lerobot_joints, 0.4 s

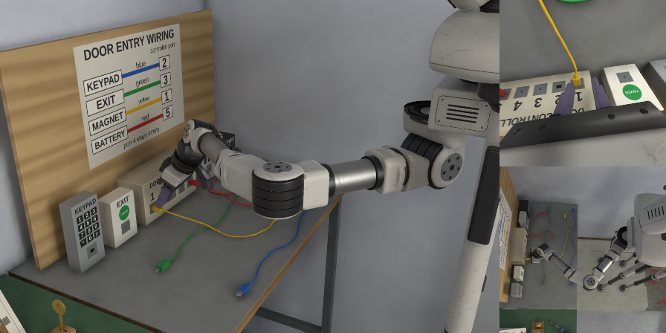R joints -60 90 92 98 -67 -69 -53, 864 123 79, 49 10 -87, -17 98 1, 32. Torso joints 661. Base. Camera 84 1038 692, 45 -80 -40, -87 -49 0
{"j1.pos": -60.1, "j2.pos": 90.5, "j3.pos": 91.7, "j4.pos": 98.1, "j5.pos": -66.7, "j6.pos": -69.5, "j7.pos": -52.5, "grip.pos": 29, "t1.pos": 661.0, "forward.pos": 0.0, "left.pos": 0.0, "turn_left.pos": 0.0}

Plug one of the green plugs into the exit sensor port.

{"j1.pos": -61.4, "j2.pos": 93.9, "j3.pos": 91.8, "j4.pos": 102.1, "j5.pos": -64.1, "j6.pos": -82.1, "j7.pos": -79.3, "grip.pos": 32, "t1.pos": 656.7, "forward.pos": 0.2, "left.pos": 0.0, "turn_left.pos": 0.0}
